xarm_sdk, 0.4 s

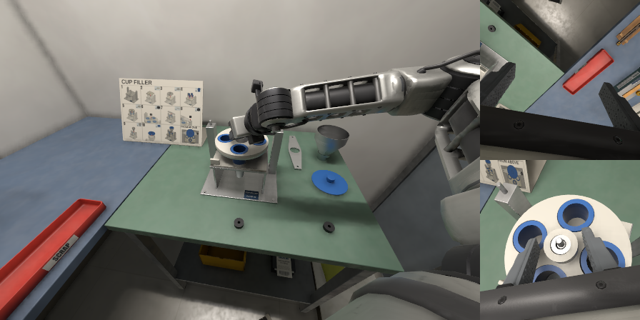R 520 -196 201, 74 1 -67, 0 -100 0, 56. L 287 184 475, 0 0 -100, 0 100 0, 110. Base. Head -22 40. Camera 119 -31 459, 71 -28 -64, -37 -93 0
right.set_servo_cartesian([519.5, -196.5, 200.7, -179.6, -47.9, -0.1])
right.set_gripper_position(432)
left.set_servo_cartesian([287.4, 184.2, 475.0, -180.0, 0.0, -180.0])
left.set_gripper_position(850)
base.move(0.0, 0.0, 0.0)
head.move(-21.7, 40.0)

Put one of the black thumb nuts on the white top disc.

right.set_servo_cartesian([517.8, -195.3, 219.8, -179.5, -47.0, 0.3])
right.set_gripper_position(434)
